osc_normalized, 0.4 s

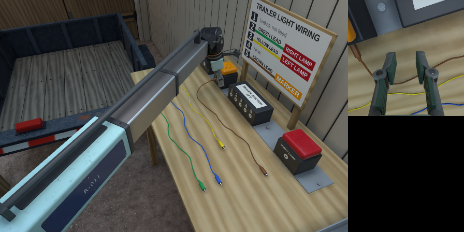R 931 -320 959, 8 -25 -97, -95 -30 -1, 31. Base. Camera 2 -326 1592, 71 18 -68, 22 -98 -3

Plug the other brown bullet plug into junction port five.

[-0.620, -0.285, 0.017, 0.003, -0.003, -0.568, 0.36, 0.000, 0.000, 0.000]
